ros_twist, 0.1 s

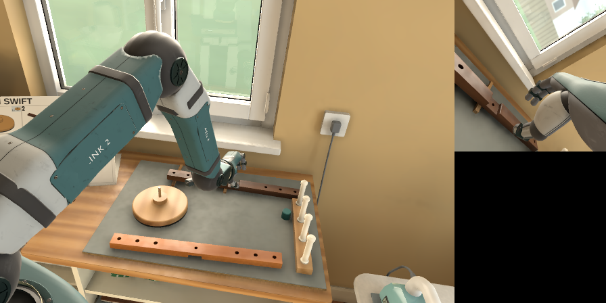R 740 -60 109, 48 -22 -85, 88 14 46, 49, tips 15 15 124, 24 79 125, 6 79 125. Base. Camera -17 -309 706, 79 30 -54, 40 -91 7

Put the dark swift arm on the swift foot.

twist: {linear: {x: 0.020, y: 0.007, z: -0.015}, angular: {x: -0.09, y: 0.10, z: 0.07}}
gripper: {position: 0.050}
thumb: {thumb_x: 0.000, thumb_y: 0.000, thumb_z: 0.000}
index: {index_x: 0.000, index_y: 0.000, index_z: 0.000}
middle: {middle_x: 0.000, middle_y: 0.000, middle_z: 0.000}
cmd_vel: {linear: {x: 0.000, y: 0.000}, angular: {z: 0.00}}
